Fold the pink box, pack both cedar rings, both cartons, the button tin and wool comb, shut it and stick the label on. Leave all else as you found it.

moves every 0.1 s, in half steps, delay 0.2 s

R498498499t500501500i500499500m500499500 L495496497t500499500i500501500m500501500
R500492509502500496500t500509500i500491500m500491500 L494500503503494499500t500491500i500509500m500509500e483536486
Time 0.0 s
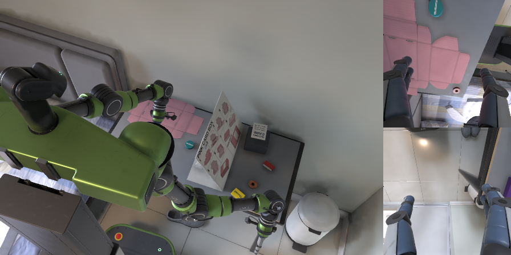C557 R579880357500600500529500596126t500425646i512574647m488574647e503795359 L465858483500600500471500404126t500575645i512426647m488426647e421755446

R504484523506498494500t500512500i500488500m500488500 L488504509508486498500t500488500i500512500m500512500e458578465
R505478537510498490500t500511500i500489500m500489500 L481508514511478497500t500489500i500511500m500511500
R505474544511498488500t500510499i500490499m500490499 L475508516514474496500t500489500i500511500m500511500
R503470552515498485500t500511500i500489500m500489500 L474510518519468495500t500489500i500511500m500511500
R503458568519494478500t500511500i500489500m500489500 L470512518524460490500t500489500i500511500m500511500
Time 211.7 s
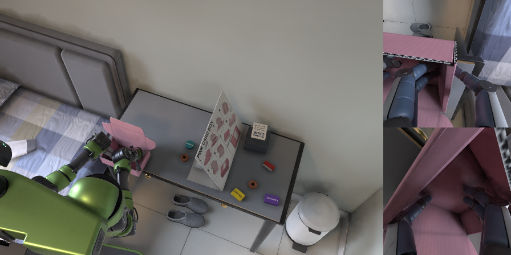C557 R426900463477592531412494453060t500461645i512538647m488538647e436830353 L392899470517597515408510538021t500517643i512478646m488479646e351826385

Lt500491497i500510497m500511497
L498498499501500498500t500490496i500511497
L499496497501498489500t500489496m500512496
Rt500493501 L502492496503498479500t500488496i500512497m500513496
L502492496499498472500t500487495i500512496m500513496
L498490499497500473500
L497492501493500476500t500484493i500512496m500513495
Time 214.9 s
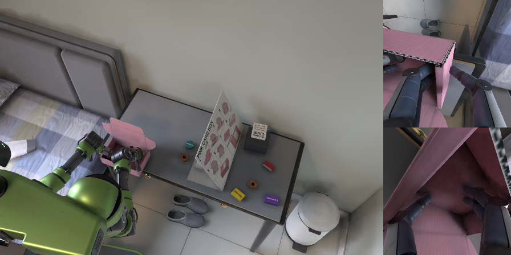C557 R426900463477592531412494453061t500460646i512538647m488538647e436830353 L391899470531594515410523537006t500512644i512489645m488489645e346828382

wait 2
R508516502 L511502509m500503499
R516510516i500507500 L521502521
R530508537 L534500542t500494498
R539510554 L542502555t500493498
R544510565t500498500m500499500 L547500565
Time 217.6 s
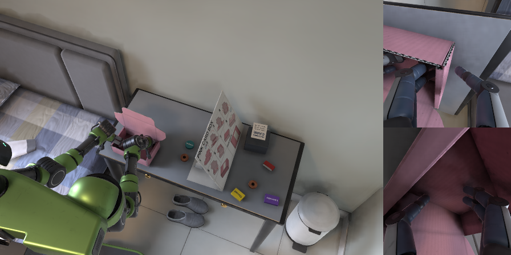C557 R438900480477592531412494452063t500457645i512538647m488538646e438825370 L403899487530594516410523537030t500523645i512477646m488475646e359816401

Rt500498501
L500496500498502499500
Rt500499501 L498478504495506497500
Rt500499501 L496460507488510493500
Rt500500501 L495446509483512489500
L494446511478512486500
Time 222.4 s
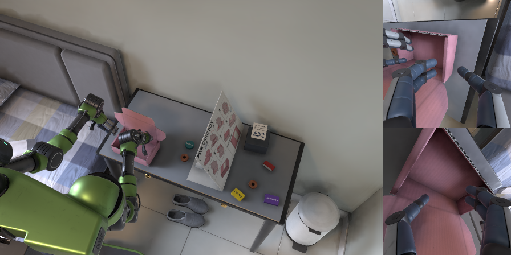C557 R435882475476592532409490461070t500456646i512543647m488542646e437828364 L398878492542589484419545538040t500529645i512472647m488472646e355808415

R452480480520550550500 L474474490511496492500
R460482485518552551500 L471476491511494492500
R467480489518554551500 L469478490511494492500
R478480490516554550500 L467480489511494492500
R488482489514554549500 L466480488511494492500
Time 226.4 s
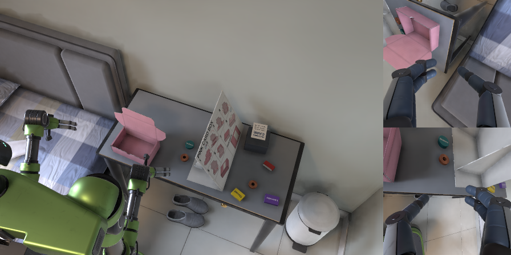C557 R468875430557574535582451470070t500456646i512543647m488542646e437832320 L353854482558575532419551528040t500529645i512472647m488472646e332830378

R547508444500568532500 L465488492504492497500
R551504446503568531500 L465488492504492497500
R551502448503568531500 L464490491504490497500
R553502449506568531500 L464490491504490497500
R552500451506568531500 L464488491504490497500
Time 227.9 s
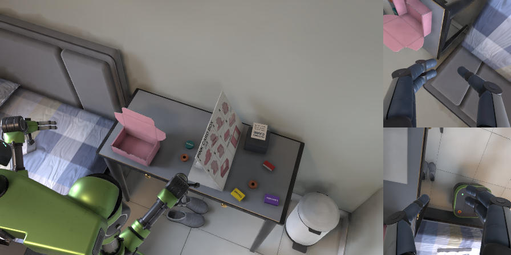C557 R494876402508600494496494400070t500456646i512543647m488542646e431832324 L332848478555569548418554517040t500529645i512472647m488472646e328832369

R493480484517560539500 L472482480506492497500
R487478491517556539500 L475480479505492498500
R488482493511540529500 L481484485
hold
hold
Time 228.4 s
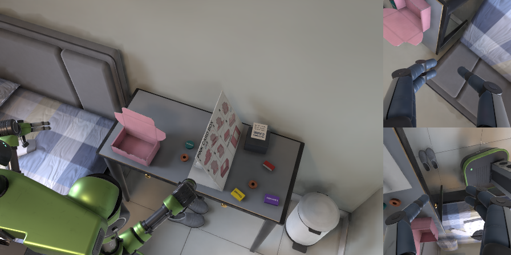C557 R493873398481598508456498410070t500456646i512543647m488542646e429832326 L326844475553566553418555514040t500529645i512472647m488472646e328832365

hold
hold
hold
B502498499
B509493496
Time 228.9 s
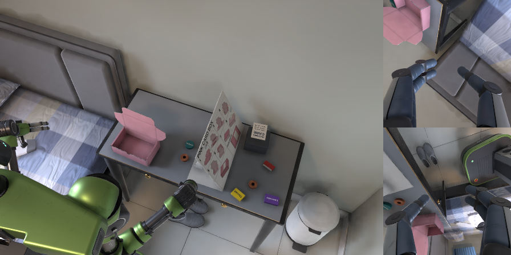C557 R492871398475596512447497415070t500456646i512543647m488542646e428832326 L325843474552566554417555514040t500529645i512472647m488472646e328832365

B518484492
L506500501500500500500 B528476487
B536469483
B543463480
B547459479
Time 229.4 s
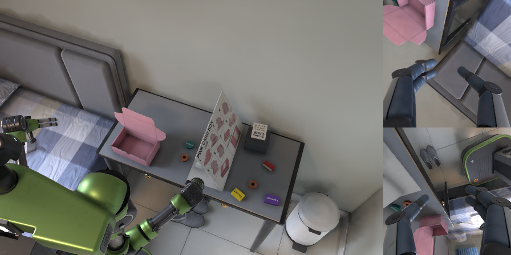C557 R502871401476596513445497417070t500456646i512543647m488542646e436832330 L337843482554565553418555516040t500529645i512472647m488472646e336832371

B549457478
B549457477
R499498497 B548458477
B545461479
B540465482
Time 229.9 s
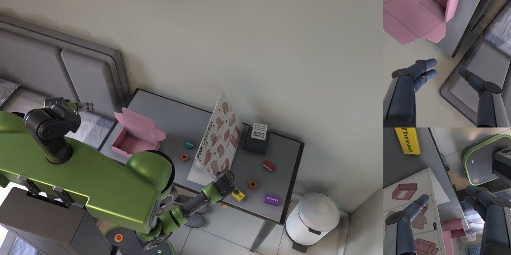C557 R536871411476596515439497421070t500456646i512543647m488542646e462832345 L378843505558565548419555523040t500529645i512472647m488472646e366832393

B532472485
L495498497 B524479489
B514488493
hold
hold
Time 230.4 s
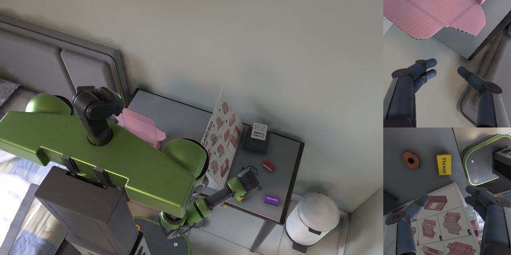C557 R559872416477596516434496425070t500456646i512543647m488542646e483832355 L407843518560566545421554527040t500529645i512472647m488472646e391832409

hold
hold
hold
hold
hold
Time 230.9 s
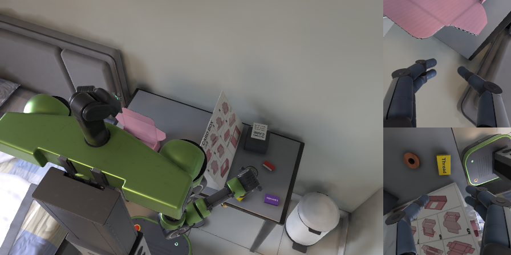C557 R559871416477596516434497425070t500456646i512543647m488542646e485832356 L407843519561565545421555527040t500529645i512472647m488472646e393832410

hold
hold
hold
hold
hold
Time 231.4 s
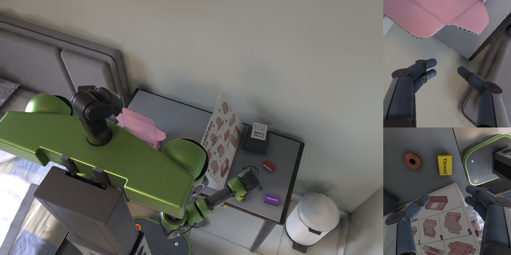C557 R560871416477596516434497425070t500456646i512543647m488542646e485832356 L408843519561565545421555527040t500529645i512472647m488472646e393832410

R508540490500506500500
R513578484500510500500
R511600483
R507594488
R501564494
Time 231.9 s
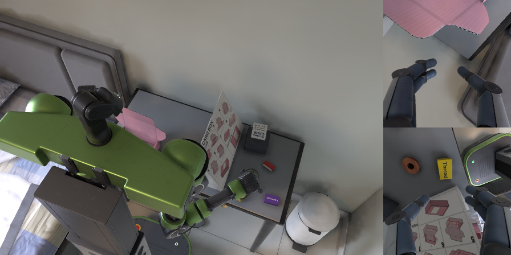C557 R561878415477596517432497427070t500456646i512543647m488542646e485832356 L408843519561565545421555527040t500529645i512472647m488472646e393832411

hold
hold
hold
hold
R501522498t500504500i500496500m500496500
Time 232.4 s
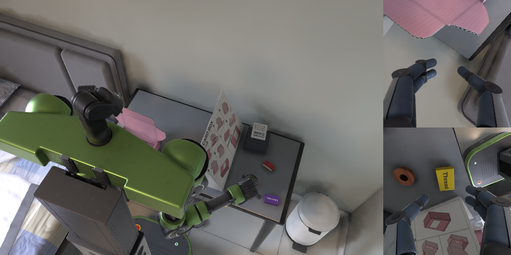C557 R562889414478596517431497428070t500456646i512543647m488542646e484832355 L408843519561565545421555527040t500529645i512472647m488472646e393832411

R504542497500498500500i500495500m500495500
R505554496t500504500i500495500m500495500
R504552497t500505500i500495500m500495500
R504546497t500505500i500495500m500495500
R501540498t500505500i500495500m500495500
R501526498t500505500i500495500m500495500
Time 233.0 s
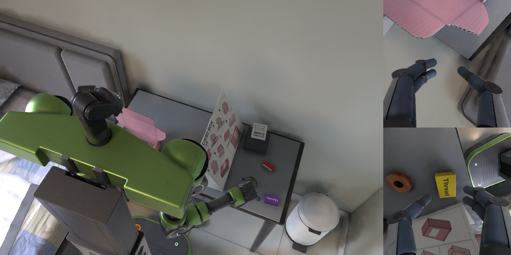C557 R562896414478596517432497427060t500460646i512538647m488537646e485832356 L408843519561565545421555527040t500529645i512472647m488472646e393832411

Rt500506500i500495500m500495500
Rt500506500i500495500m500495500
Rt500506500i500495500m500495500
Rt500506500i500494500m500495500
Rt500506500i500494500m500495500
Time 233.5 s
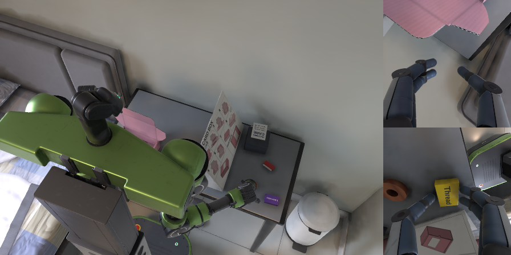C557 R563901414478596517432497427046t500468646i512532647m488531647e486832356 L408843519561565545421555527040t500529645i512472647m488472646e393832411

Rt500502500i500494500m500499500
Rt500503499i500498500m500498500
Rt500508497i500495498m500495498
Rt500513496i500492498m500491498
R498498499t500513496i500490497m500490497
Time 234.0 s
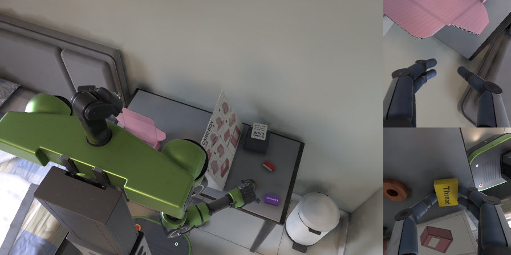C557 R563901414478596516431497427037t500473646i512527647m488527647e486832356 L408843519561565545421555527040t500529645i512472647m488472646e393832411

R498496499
R498490499
R499484497
R499466497
R501450498
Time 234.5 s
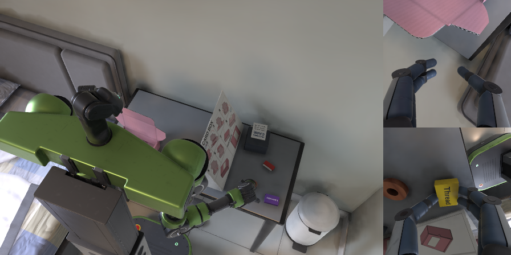C557 R562900414478596517432497427034t500475645i512527647m488527646e485832356 L408843519561565545421555527040t500529645i512472647m488472646e393832411

R501434498
R501430498
R498448499
R498470499
hold
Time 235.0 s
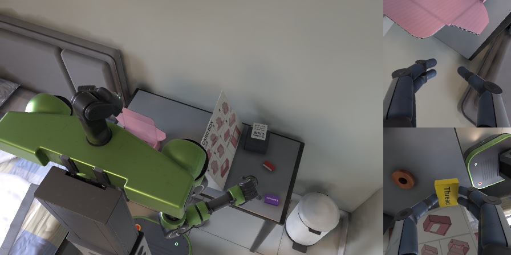C557 R563890414478596517431497427034t500475645i512527647m488527646e484832356 L408843519561565545421555527040t500529645i512472647m488472646e393832410

hold
hold
R517464514498484483500
R533430532495468468500
R546402546494454453500
R548394549492450448500
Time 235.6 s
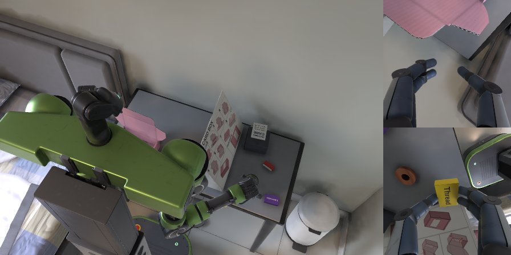C557 R562887414478596516432497427034t500475645i512527647m488527646e484832356 L408843519561565545421555527040t500529645i512472647m488472646e393832410

R543396551491448447500
R535398552491448447500
R526404553489448446500
R518408551488448448500
R510414551488448448500
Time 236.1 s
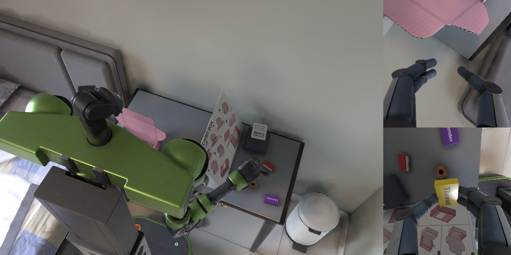C557 R572867424509599508462511408034t500475645i512527647m488527646e490832357 L408843519561565545421555527040t500529645i512472647m488472646e393832410

R506418551485448448500
R501426553485448448500
R498430554482450449500
R492434555482450449500
R492434555482450449500
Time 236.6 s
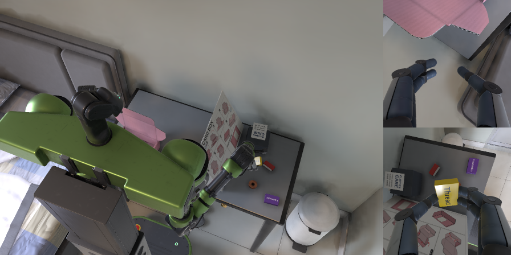C557 R576850435542591508502508400034t500475645i512527647m488527646e493833359 L408843519561565545421555527040t500529645i512472647m488472646e393832410

R490436556483450447500
R489436558483450447500
R486434559482450446500
R487430561483452445500
R487422561485454444500t500510497i500488497m500494499
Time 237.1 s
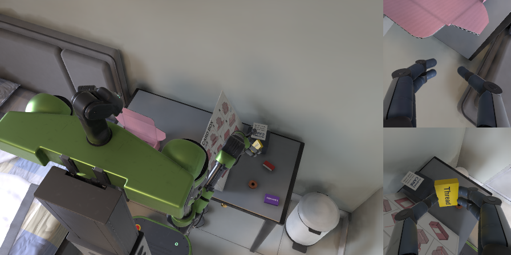C557 R575837446567572517535489407034t500475645i512527647m488526646e495833360 L408843519561565545421555527040t500529645i512472647m488472646e393832410

R489416562486454442500
R489406562487456440500
R490398563488458439500
R490386563491460438500
R489376562492462436500
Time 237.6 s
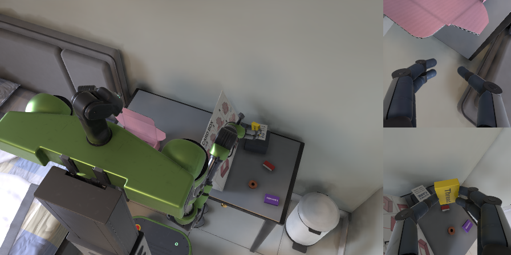C557 R573821460582545535553461425032t500476645i512527647m488523646e498833363 L408843519561565545421555527040t500529645i512472647m488472646e393832410

R487366557495466435500
R484358550497470435500
R481350547499472436500
R480346541502474435500
R472344535504476436500
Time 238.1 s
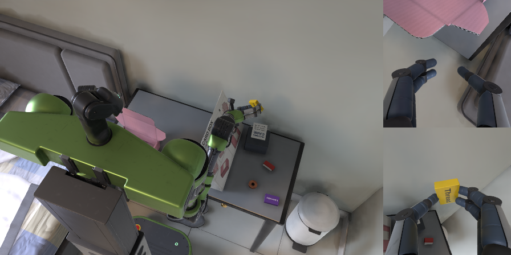C557 R571798472583514553549437440032t500476645i512527647m488523646e502832372 L408843519561565545421555527040t500529645i512472647m488472646e393832410

R464344528504478436500
R455346523504480438500
R450348520504482438500
R437352518506482439500
R426356514506482439500
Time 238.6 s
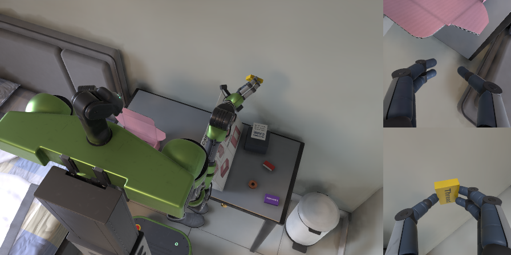C557 R565764481569475568524419446032t500476645i512527647m488523646e507829383 L408843519561565545421555527040t500529645i512472647m488472646e393832410

R414364512508480440500
R403372510508480440500
R392382509508478440500
R382390508507478442500
R371404506508478445500
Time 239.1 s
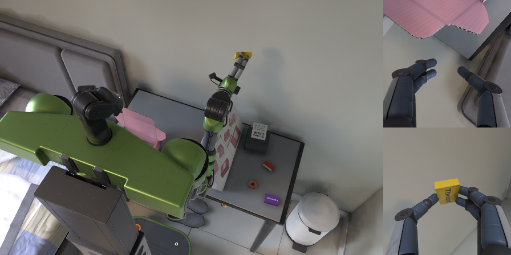C557 R550735485544449574497417444032t500476645i512527647m488523646e510825396 L408843519561565545421555527040t500529645i512472647m488472646e393832410

R370422504507478449500
R402448500506482464500
R444472499
Rt500509498m500493498
hold
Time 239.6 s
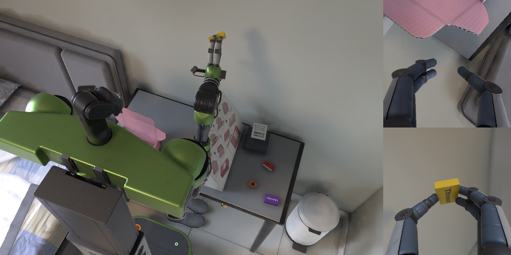C557 R525716486511435575476425438032t500476645i512527647m488523646e508821406 L408843519561565545421555527040t500529645i512472647m488472646e393832410

hold
hold
hold
R453482499502492485500
R404466500503484470500
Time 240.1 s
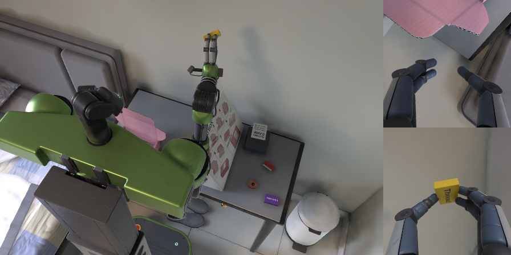C557 R522715487507434575475426437032t500475645i512527647m488523646e507820407 L408843519561565545421555527040t500529645i512472647m488472646e393832410

R361462499504478459500
R344470496505474457500
R339480493504472456500
R338488491504470456500
R340500487504470456500
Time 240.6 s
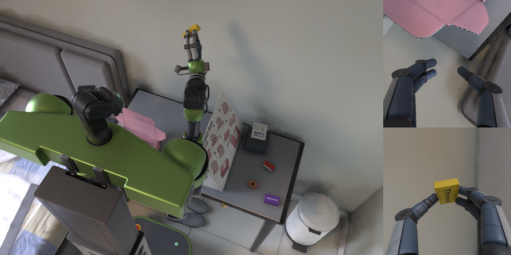C557 R501710487485433573468433433032t500475645i512527647m488523646e502818411 L408843519561565545421555527040t500529645i512472647m488472646e393832410

R341512485503470458500
R343524482501472457500
R345534478500472459500
R349548476498472458500
R353560476496474457500
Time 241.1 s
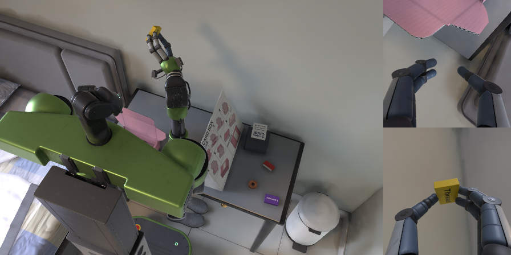C557 R468712485452442566464445425032t500475645i512527647m488523646e492817413 L408843519561565545421555527040t500529645i512472647m488472646e393832410

R360574476496474454500
R369586476494476453500
R378598474492478452500
R386608474492478452500
R402620475491480450500
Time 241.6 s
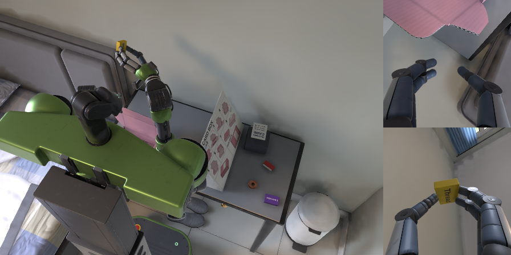C557 R438726480427462556462454420032t500475645i512527647m488523646e482819408 L407843519561565545421555527040t500529645i512472647m488472646e393832410

R418632475490482449500
R431640476488484448500
R440646476486486447500
R456650476486486447500
R472654476484488446500
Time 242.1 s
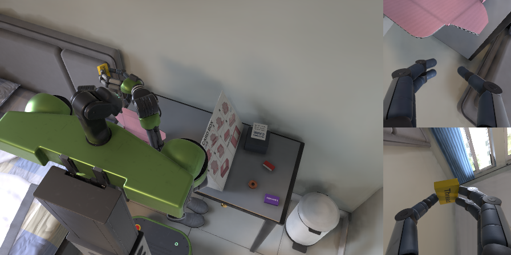C557 R419752476412494548458462418032t500475645i512527647m488523646e479823398 L407843519561565545421555527040t500529645i512472647m488472646e393832410

R487658474484488446500
R497656476484490446500
R510656474484490446500
R520656472485490444500
R533654473485490444500
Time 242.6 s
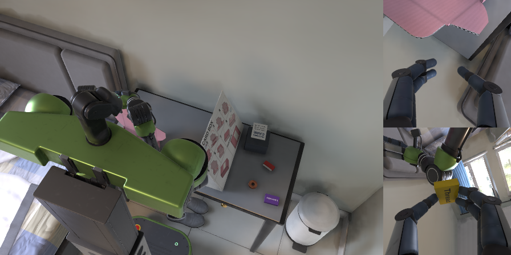C557 R414784471414532539452470418032t500475645i512527647m488523646e481827388 L407843519561565545421555527040t500529645i512472647m488472646e393832410

R546650475486488442500
R559644480488488439500
R569638490491488433500
R574628516498486433500
R571620541502486435500
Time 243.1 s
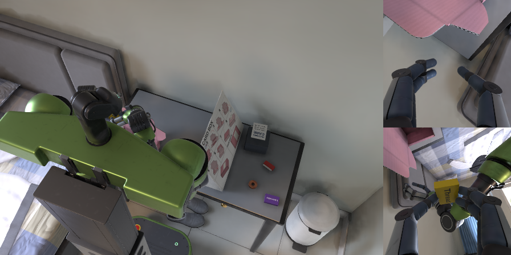C557 R422816467431567529449483416032t500475645i512527647m488523646e485830380 L407843519561565545421555527040t500529645i512472647m488472646e393832410

R559622555501486444500
R545632555498488453500
R535646535493490464500
R529654514486492472500
R529658493482494479500
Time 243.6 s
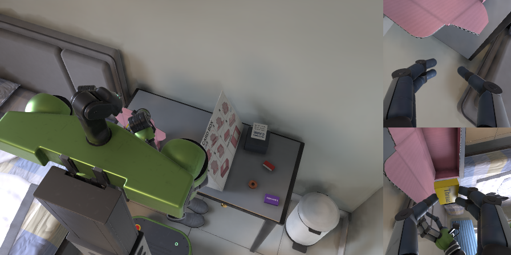C557 R434839474458588523453501412032t500475645i512527647m488523646e487831379 L407843519561565545421555527040t500529645i512472647m488472646e393832410

R529656481482496483500
R524646481486498488500
R516628484490498492500
R508588490
hold
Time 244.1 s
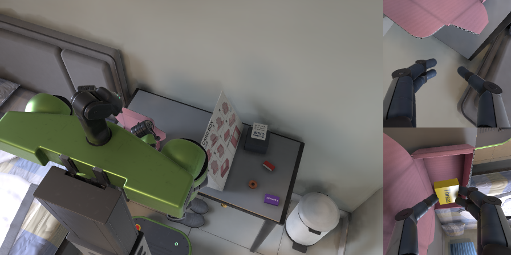C557 R441873474472596510458498409032t500475645i512527647m488523646e488831377 L407843519561565545421555527040t500529645i512472647m488472646e393832410

R502516496
hold
hold
hold
R501532498
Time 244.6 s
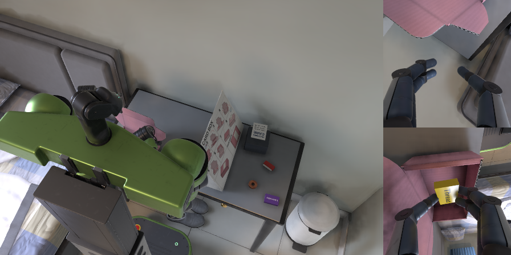C557 R441882474473596509458497409032t500475645i512527647m488523646e489831376 L407843519561565545421555527040t500529645i512472647m488472646e393832410

R503564499
R503586499
R503582499
R501568498
R501552498m500492498
R502532496
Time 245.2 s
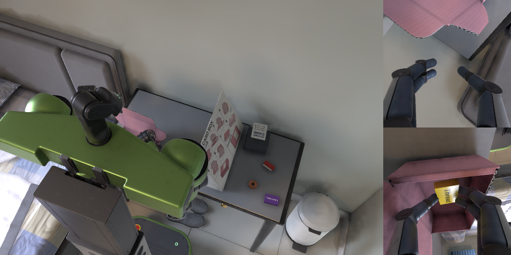C557 R441893474473596509458496409032t500475645i512527647m488523646e488831376 L407843519561565545421555527040t500529645i512472647m488472646e393832410

R502516496
hold
hold
hold
R500500500500500500500
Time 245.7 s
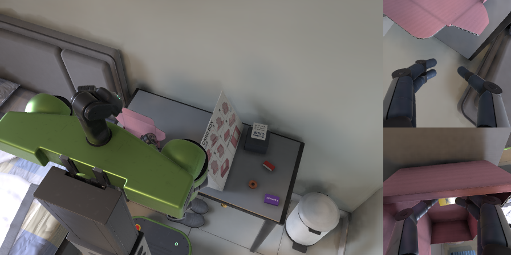C557 R442899474473596509458497409032t500475646i512526647m488522645e488831377 L408843519561565545421555527040t500529645i512472647m488472646e393832410

hold
hold
hold
hold
R501498498500500500500
